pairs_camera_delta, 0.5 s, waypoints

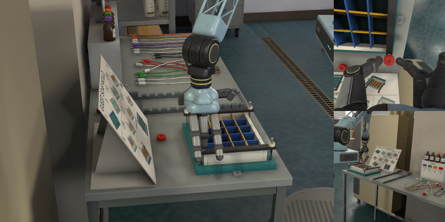R 99 88 1502, 1 92 40, 13 39 -91, 35, tips 0 -30 176, 30 125 157, 0 28 178, -30 124 157. Base. Camera 1736, -2 -90 -44

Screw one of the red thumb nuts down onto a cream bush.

position x=+0 y=+0 z=+1 rotation rx=-0.9 ry=-50.2 rz=-25.0 grip=+1 thumb thumb_x=+0 thumb_y=+0 thumb_z=+0 index index_x=+0 index_y=+0 index_z=+0 middle middle_x=+0 middle_y=-1 middle_z=+0 ring ring_x=+0 ring_y=+0 ring_z=+0 | base forward=+0 left=+0 turn_left=+0.0
